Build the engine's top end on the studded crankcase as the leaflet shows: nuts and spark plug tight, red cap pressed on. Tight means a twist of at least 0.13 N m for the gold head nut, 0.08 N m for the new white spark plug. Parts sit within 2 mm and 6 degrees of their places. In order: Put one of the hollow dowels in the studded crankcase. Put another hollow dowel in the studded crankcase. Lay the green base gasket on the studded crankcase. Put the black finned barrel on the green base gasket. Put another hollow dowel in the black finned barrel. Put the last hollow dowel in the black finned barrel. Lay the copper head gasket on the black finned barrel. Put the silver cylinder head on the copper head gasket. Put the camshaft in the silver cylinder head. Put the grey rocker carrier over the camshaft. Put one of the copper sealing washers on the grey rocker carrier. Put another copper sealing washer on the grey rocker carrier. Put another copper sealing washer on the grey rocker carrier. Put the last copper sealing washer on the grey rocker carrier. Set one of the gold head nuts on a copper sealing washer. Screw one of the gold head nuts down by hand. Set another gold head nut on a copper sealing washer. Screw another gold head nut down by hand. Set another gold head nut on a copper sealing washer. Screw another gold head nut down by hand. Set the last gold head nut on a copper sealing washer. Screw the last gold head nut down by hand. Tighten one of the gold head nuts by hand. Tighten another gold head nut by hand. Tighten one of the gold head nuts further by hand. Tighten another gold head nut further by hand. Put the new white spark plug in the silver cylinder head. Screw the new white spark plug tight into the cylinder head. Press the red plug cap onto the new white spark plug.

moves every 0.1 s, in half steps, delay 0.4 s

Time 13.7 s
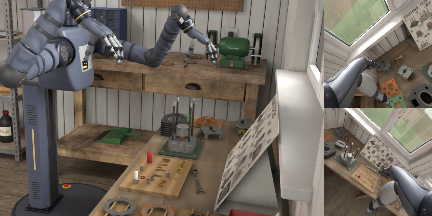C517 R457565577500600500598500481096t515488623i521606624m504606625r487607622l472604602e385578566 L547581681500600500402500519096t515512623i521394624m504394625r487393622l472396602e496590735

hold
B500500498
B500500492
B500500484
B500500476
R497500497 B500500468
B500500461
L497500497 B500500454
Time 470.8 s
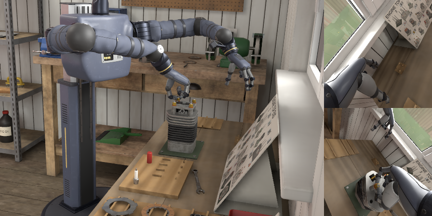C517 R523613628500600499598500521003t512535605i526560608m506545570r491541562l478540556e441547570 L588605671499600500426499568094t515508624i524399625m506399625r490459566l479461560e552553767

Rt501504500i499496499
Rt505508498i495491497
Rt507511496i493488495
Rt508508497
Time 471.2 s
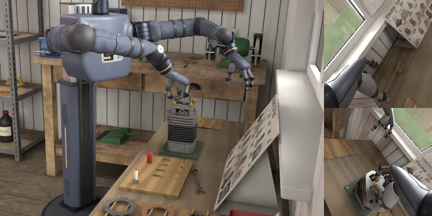C517 R523613628500600499598500521003t509534606i529559608m506545570r491541562l478540556e441547570 L588605671499600500426499568094t515508624i524399625m506399625r490459566l479461560e552553767

hold
hold
hold
hold
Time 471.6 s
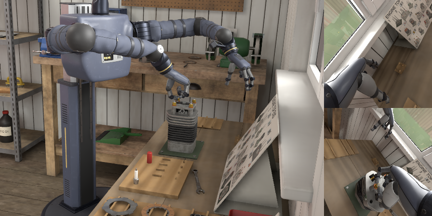C517 R523613628500600499598500521000t512537606i527555608m506545570r491541562l478540556e441547570 L588605671499600500426499568094t515508624i524399625m506399625r490459566l479461560e552553767

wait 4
Rt504509495
Rt501504497i497497497
Rt497499499i501503500
Rt497497499i502505500
Rt499497500i500505501
Rt504497500i497505500
Rt507497500i494503500
Rt507498500i494502500
Rt499500500i501500500m500500501
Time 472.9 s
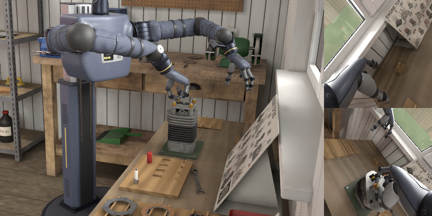C517 R523613628500600499598500521001t510535605i528558608m506545570r491541562l478540556e441547570 L588605671499600500426499568094t515508624i524399625m506399625r490459566l479461560e552553767

Rt500499501i498501500m500499503r500500502l501499502
Rt501498501i497502500m500499504r500499503l501499503
Rt502497501
Rt502498500
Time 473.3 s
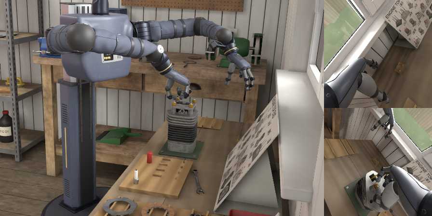C517 R523613628500600499598500521006t517532606i522562608m506545570r491541562l478540556e441547570 L588605671499600500426499568094t515508624i524399625m506399625r490459566l479461560e552553767

Ri498501499r499500501l500500501
hold
hold
hold
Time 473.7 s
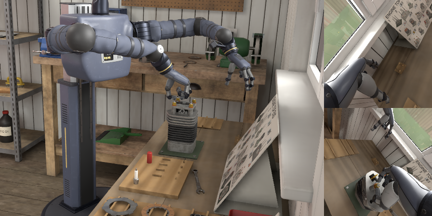C517 R523613628500600499598500521009t517530606i519564608m506544574r491540565l479539559e441547570 L588605671499600500426499568094t515508624i524399625m506399625r490459566l479461560e552553766

R500488500
R500476500
R499472499
R497474500
R500484500
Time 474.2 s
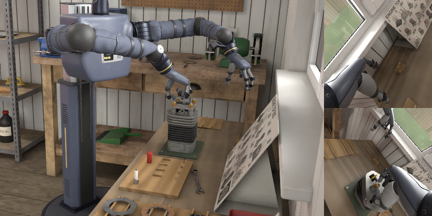C517 R523613628500600500598500521009t518530606i518565607m506544574r490540566l479539560e441547570 L588605671499600500426499568094t515508624i524399625m506399625r490459566l479461560e552553766

hold
R500500500
hold
hold
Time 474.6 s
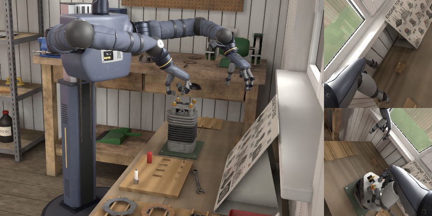C517 R523607628501600499598500521009t518530606i518565607m506544574r490540566l479539560e440544570 L588605671499600500426499568094t515508624i524399625m506399625r490459566l479461560e552553766

Rt500497504i499504506
Rt500486514i497516515
Rt501474518i497531517
Rt501466513i499534509
Rt498472504
Rt497483499i501510498
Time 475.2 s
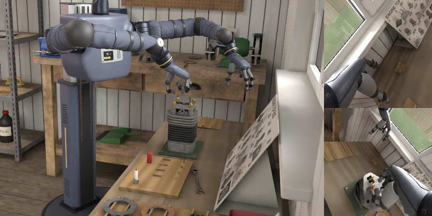C517 R523607628500600499598500521012t518528608i517567611m506544574r490540566l479539560e440544570 L588605671499600500426499568094t515508624i524399625m506399625r490459566l479461560e552553766

Rt497493498
hold
R500498500t499506501i500496501
R501484499t500513501i500489501
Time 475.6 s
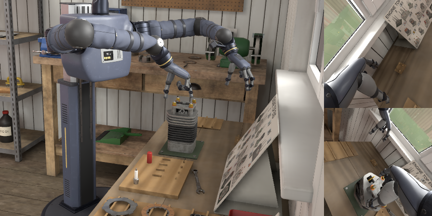C517 R523607628500600499598500521067t517492624i515604624m506544574r490540566l479539560e440544570 L588605671499600500426499568094t515508624i524399625m506399625r490459566l479461560e552553766

R505472491t500512501i500488501
R519478466501506501500t500512500i500487500e494486500
R535490443501512501500t500512500i500487500e496496499
R540502431500514500500t500512500i500487500e499504499
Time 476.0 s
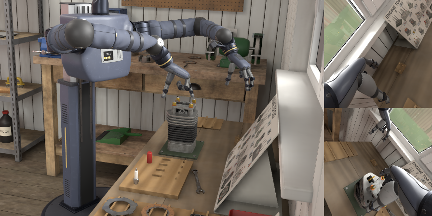C517 R523605628500600499598500521063t515494624i515600625m506544574r490540566l479539560e440544570 L588605671499600500426499568094t515508624i524399625m506399625r490459566l479461560e552553766

R539508433500514500500t500513500i500487500
R531508450500510500500t500511500i500488500
R520508469500506500500t500509500i500488500
R508504485t500508500i500489500
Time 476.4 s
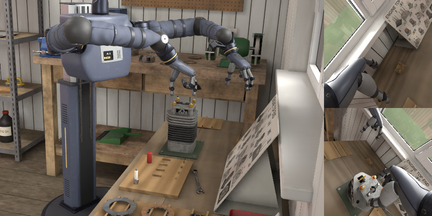C517 R530603617500600500599500514039t516510625i515583625m506544574r490540566l479539560e439542570 L588605671499600500426499568094t515508624i524399625m506399625r490459566l479461560e552553767

Rt500509500i500496500
R500500500t500503500i500496500
Rt500504500
Rt500504499i500496499
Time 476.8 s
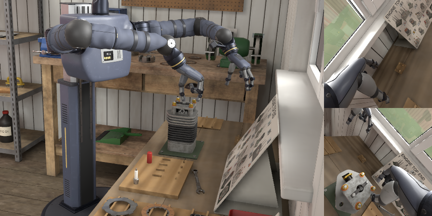C517 R534604609499600501600501509020t515522625i515569625m506544574r490540566l479539560e440545570 L588605671499600500426499568094t515508624i524399625m506399625r490459566l479461560e552553767

Rt500503500i500499500
Rt500508498i501492498m500500499r500500499l500500499
R500502500t499501500i499500500m500500501r501500500l500501500
R500510500500498497500t500507498i500494498m500500499r500500499l500500499
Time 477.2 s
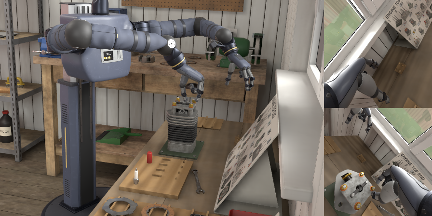C517 R534604609500600500600500509012t516527625i515565625m507544574r490540566l479539560e440545570 L588605671499600500426499568094t515508624i524399625m506399625r490459566l479461560e552553767

R500518500500496497500t500497501i499504501m500500501r500500501l500500501
R499520499t500497501
R499518499
R499512501
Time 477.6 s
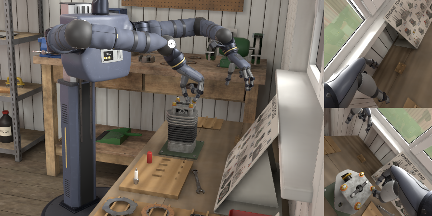C517 R535605609500600500600500509005t515532624i516561624m507544574r490540566l479539559e440545569 L588605671499600500426499568094t515508624i524399625m506399625r490459566l479461560e552553767

hold
hold
hold
Rt500506500i500496500
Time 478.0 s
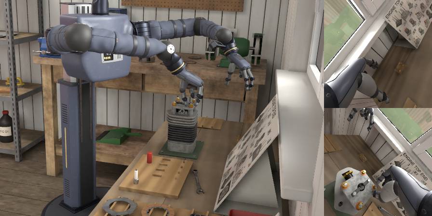C517 R534609609501600500599499510009t515530624i515564625m507544574r490540566l478539560e440548569 L588605671499600500426499568094t515508624i524399625m506399625r490459566l479461560e552553766

hold
Rt500506500
Rt500501500i501496500
Ri501496500
Rt501508497i501494498r500500499l501500499
Rt502522492i503482493m500500497r500500497l501500497
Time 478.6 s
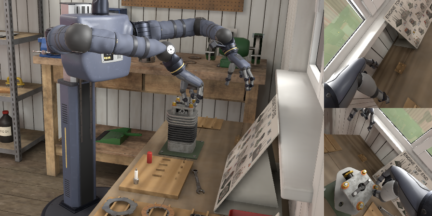C517 R534609609501600500599499510004t515533625i515561625m507544574r490540567l478539560e440548569 L588605671499600500426499568094t515508624i524399625m506399625r490459566l479461560e552553766

Rt504534484i505471485
Rt504536482i506469483m500500497r500500497l501500497
Rm500500497r500500497l501500497
Rt501531484i505472484m500500497r500500497
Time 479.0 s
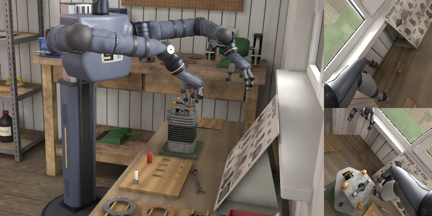C517 R534609609501600500599499510002t515535624i516558625m507544574r490540565l479539559e440548569 L588605671499600500426499568094t515508624i524399625m506399625r490459566l479461560e552553766

Rt499524487m500500497r500500497l500500498
Rt498519489m500500497r500500497l500500498
Rt493492505i499507502m500500505r500501505l500500505
Rt492492505
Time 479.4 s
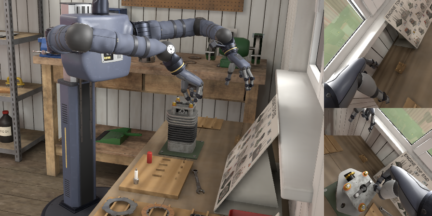C517 R535609611501600500599499511000t522550619i517553623m507544570r490540561l479539555e440548569 L589605672499600500426499568094t515508624i524399625m506399625r490459566l479461560e552553767

hold
Rt494500500i501490497m500500501r500500501l500500501
R497504489499504501500t496512493i505475490m500500497r500500497l500500498
R498504490499508501500t498522486i507466482
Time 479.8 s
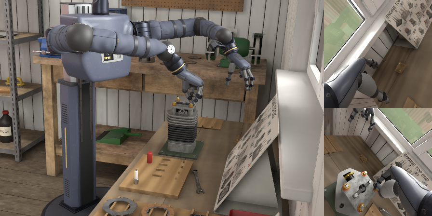C517 R535609610501600500599499511000t522551621i516557624m507544572r490540564l479539558e440547569 L589605671499600500426499568094t515508624i524399625m506399625r490459566l479461560e552553767

Rm500500497r500500497l501500497
Rt491488504i500503501m499500500r500500499l501500500
R495502493500502500500t491493503i500497499m499500503r500500503l500500502
Rt493507497i503484493m500500501r500500501l500500501
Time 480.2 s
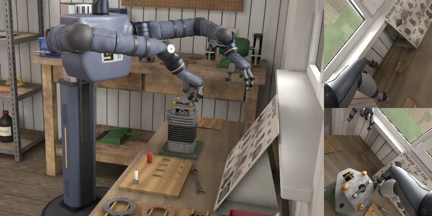C517 R535609610501600500600499508000t524552620i516555624m507544571r490540563l479539558e440547569 L588605671499600500426499568094t515508624i524399625m506399625r490459566l479461560e552553766

R495502493t495519489i506470484m500500497r500501498l500501498
R499500499500500500500t496522487i507468482m500500497r500500497
Rt496521487m500500497r500500497
Rm500500497r500500497l500500498
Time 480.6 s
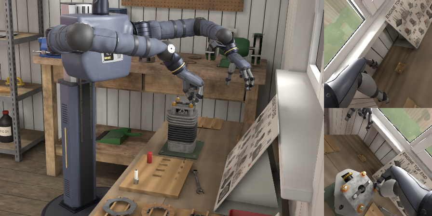C517 R535609610501600500600499507000t524551620i516556625m506544573r490540564l479539558e440547569 L589605671499600500426499568094t515508624i524399625m506399625r490459566l479461560e552553766

Rl500500498
Rm500500497r499500497l500501498
Rm500500497r499501497l500501498
R494502495m500500497l500501498
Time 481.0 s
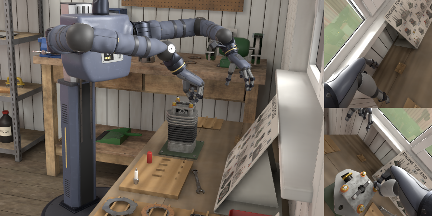C517 R535609610501600500600499507000t525553620i516554624m506544568r491541561l479540555e440547569 L589605671499600500426499568094t515508624i524399625m506399625r490459566l479461560e552553766

R491502492500506503500m500500497l500501498
R490500493500516503500m500501498r500501499
R491502495499526501500r500502499
R493502493499532501500
R493500493500534500500
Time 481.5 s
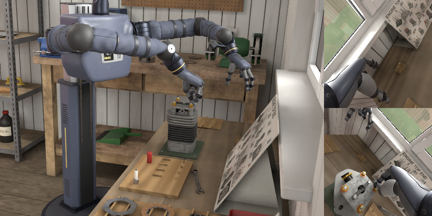C517 R535609610501600501600499507000t525554619i516554624m506544564r490541557l478541552e440547569 L589605671499600500426499568094t515508624i524399625m506399625r490459566l479461560e552553767

R490502493500534500500
R491502492499534501500e513488509
R491502492499534501500
R491502492499534501500
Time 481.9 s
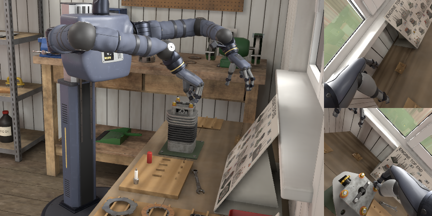C517 R535609610500600501599500487000t525554619i516554624m506545563r490543556l478542551e443546571 L589605671499600500426499568094t515508624i524399625m506399625r490459566l479461560e552553767

R490502493499532501500
R488502495499526501500
R490502496499520501500
R490502499501512501500
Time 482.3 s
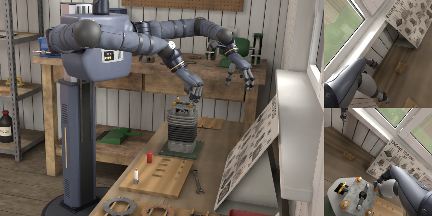C517 R535609610501600501593499463000t525554619i516554624m506545563r490543556l478542551e446544573 L589605671499600500426499568094t515508624i524399625m506399625r490459566l479461560e552553767

R490502499501506501500
hold
hold
R497498500500500500500
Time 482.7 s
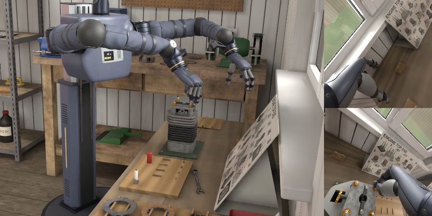C517 R535609609501600500585499448000t525554619i516554624m506545563r490543556l478542551e449544575 L589605671499600500426499568094t515508624i524399625m506399625r490459566l479461560e552553766

hold
hold
R494500500
R497498500
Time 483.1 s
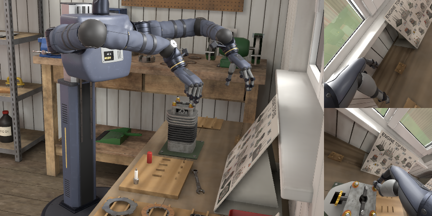C517 R535609609501600500584499446000t525554619i516554624m506545563r490543556l478542551e449544575 L589605671499600500426499568094t515508624i524399625m506399625r490459566l479461560e552553766

hold
R497498500
hold
hold
R499500501
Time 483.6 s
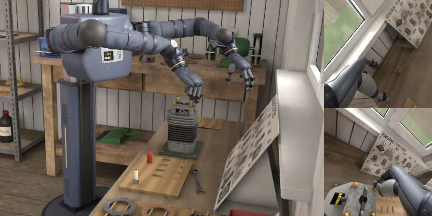C517 R535609609501600500584499446000t526554619i517553624m506545563r490543556l478542551e449544575 L589605671499600500426499568094t515508624i524399625m506399625r490459566l479461560e552553766

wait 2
R497498500
hold
Rt496517490i506474485
Rt494502498i503487494m500498503r500498504l500500501
Rt490484504i499504500m500499508r500496505l501498506
Rt489476505i498512502m500499509r500498509l501497507
Ri498511501m500500507
Rt490481504i499507501m500500505l500499504
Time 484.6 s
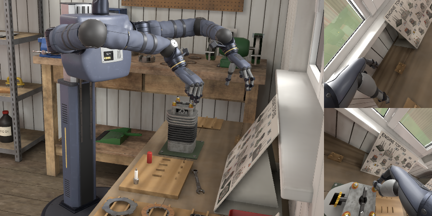C517 R536609609501600501584500446000t526554619i517552624m506545563r490543556l478542551e449544575 L589605671499600500426499568094t515508624i524399625m506399625r490459566l479461560e552553767

Rt490484502m500500502r500500502l500500502
Rt492491501
Rt497497500
R501500501t501503500
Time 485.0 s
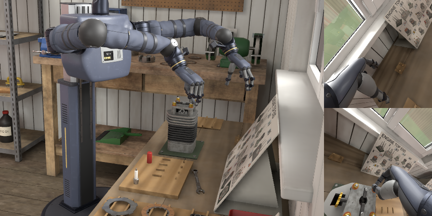C517 R536608609501600501584499447003t520536623i516563625m506544573r490540565l479539558e449544575 L589605671499600500426499568094t515508624i524399625m506399625r490459566l479461560e552553767

Rt503505500
hold
hold
R493502502499494501500
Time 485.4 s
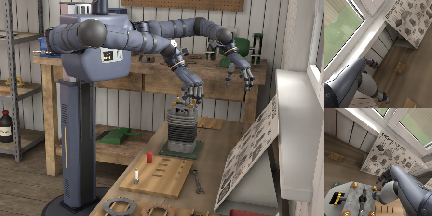C517 R535608609501600501584500446014t512525625i515564625m506544574r490540566l478539560e449544575 L588605671499600500426499568094t515508624i524399625m506399625r490459566l479461560e552553766

R486506504499488501500
R486504504499482501500
R490502502499474501500
R497502500500470500500
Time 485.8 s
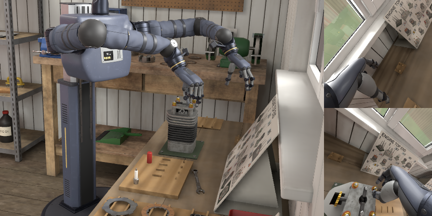C517 R535609609501600500585500447010t515529625i515564625m506544574r490540566l478539560e449544575 L588605671499600500426499568094t515508624i524399625m506399625r490459566l479461560e552553766

R500502500500468500500
R500502500500466500500
R500502500501466501500
R500502500501466501500e487500494
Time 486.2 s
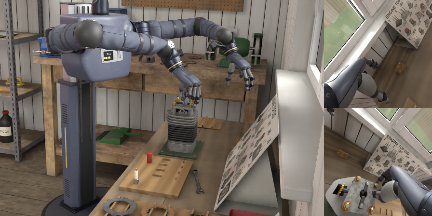C517 R533609609500600499592500462010t515529625i515565625m506544574r490540566l478539560e445545572 L588605671499600500426499568094t515508624i524399625m506399625r490459566l479461560e552553767

R500502500501468499500
R499502499501470499500
R499502499500472500500
R499502499500480500500
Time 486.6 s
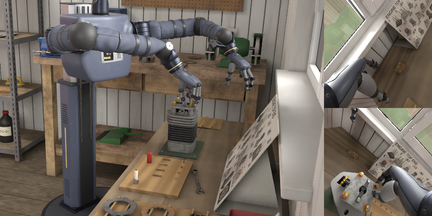C517 R533609610499600499599501487010t516530625i515565625m506544574r490540566l478539560e441546570 L588605671499600500426499568094t515508624i524399625m506399625r490459566l479461560e552553767

R499502499500486500500
Rt498499500i499498500
hold
Rt498498499
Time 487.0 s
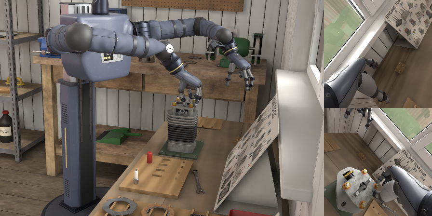C517 R533609610500600500600501509009t516530625i515565626m506544574r490540566l478539560e439548569 L588605671499600500426499568094t515508624i524399625m506399625r490459566l479461560e552553767

Ri500498499
Rt499503500i500497499
Rt500503501i500498500
Ri500499500
Rt501505500
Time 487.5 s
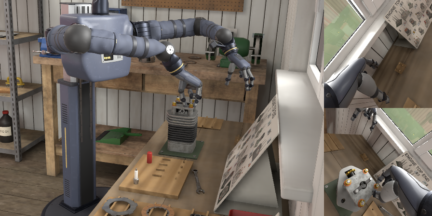C517 R533610609499600499599501513010t514529624i515565626m506544574r490540566l478539560e439548569 L588605671499600500426499568094t515508624i524399625m506399625r490459566l479461560e552553767

Rt501506500
Rt501506499
Rt500506500
Rt500506500
hold
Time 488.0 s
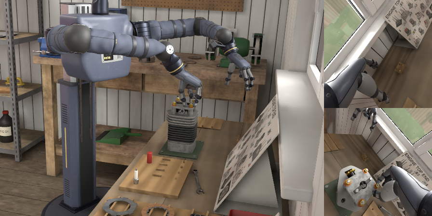C517 R533609609499600499599501513008t514532625i515565626m506544574r490540566l478539560e439548569 L588605671499600500426499568094t515508624i524399625m506399625r490459566l479461560e552553766

Rt500507499
Rt501505498i501493499
Rt501510496i502487497m500500498r500500497l501501498
Rt502515493i503482494m500500497
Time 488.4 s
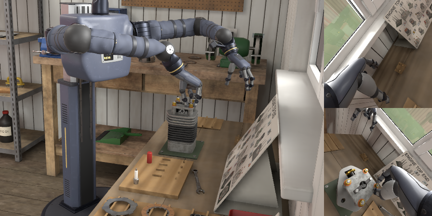C517 R533609609499600499599501513002t515537625i515565626m506544574r490540566l478539560e439548569 L588605671499600500426499568094t515508624i524399625m506399625r490459566l479461560e552553766

Rt502516493i503482493m500500497r500500497l501500497
Rt502516494i503482494m500500497r500500497l501500497
Rt501516494m500500497r500500497
Rm500500497r500500497l500500498
Rm500500497r500500497l500500498
hold
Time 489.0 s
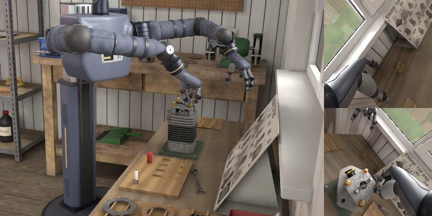C517 R533610610500600499599501513000t516541624i516563625m507544571r490540563l479539557e439548569 L588605671499600500426499568094t515508624i524399625m506399625r490459566l479461560e552553767

Rm500500497r500501497l500501498
hold
Rt500515494m500500497l500501498
hold
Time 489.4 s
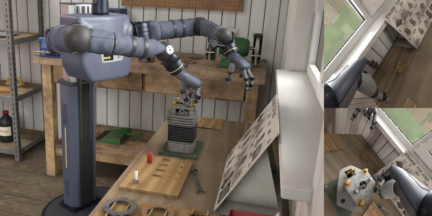C517 R533610609500600499599500513000t516541624i516563626m507544567r490540559l479540554e439548569 L588605671499600500426499568094t515508624i524399625m506399625r490459566l479461560e552553767

Rm500501498r500501499l500501499
hold
hold
Rr499501499
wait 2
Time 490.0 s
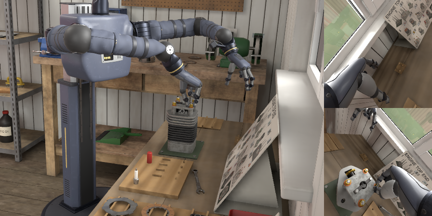C517 R533610609500600499599500513000t516541624i516563626m507545563r490542556l478542551e439548569 L588605671499600500426499568094t515508624i524399625m506399625r490459566l479461560e552553766

Rt501509496i501491497m500500501r500499501l500500501
Rt500496500i500504500m500500502r501499502l500499502
Rt499495500i501505500m500500503r501499503
Rt495497500i505503500m500500503r500500503l501499502
Rt491500500i509499500l501500502
Rt489503500i510496500m500500502r500500502
Rt492505500i506495500
Rt500509499i500489498m500500502l500500501
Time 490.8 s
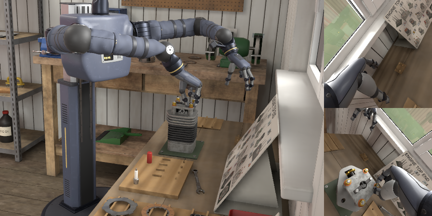C517 R533610609500600499599501513003t515538623i518567626m507545566r490541559l478541553e439548569 L588605671499600500426499568094t515508624i524399625m506399625r490459566l479461560e552553766

Rt509514498i495482496r500500501
Rt513517496i493478494
Rt515512497i494482495l500500501
Rt514512496
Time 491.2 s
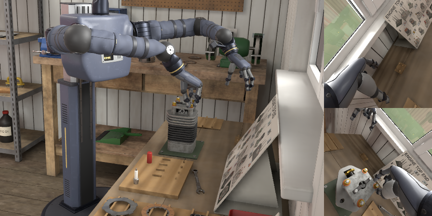C517 R533610609500600499599500513000t505542624i527567627m507545568r490541561l479541555e439548569 L589605671499600500426499568094t515508624i524399625m506399625r490459566l479461560e552553766

Rt513513495
Rt512514494i498483494m500500501r500500501
Rt511515493i497482493
Rt511516493i497481493
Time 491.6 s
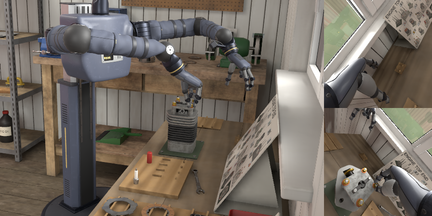C517 R533610608500600499599500512000t511544624i522564627m507545569r490541562l478541556e439548569 L588605671499600500426499568094t515508624i524399625m506399625r490459566l479461560e552553766

Rt511517492i498481493
hold
Rt511518492i501481493
Rt508497501i499501500
Rt507494500i499505500
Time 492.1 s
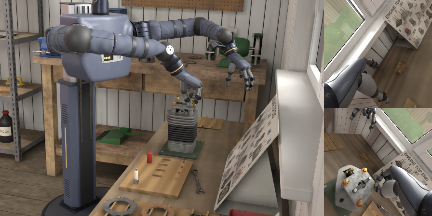C517 R533610609500600499599500513000t510543624i518563626m507545570r490541562l478541556e439548569 L588605671499600500426499568094t515508624i524399625m506399625r490459566l479461560e552553766

Rt506493500
Rt501496500i502503500
Rt492499500i507500500
Rt488503500i511497500
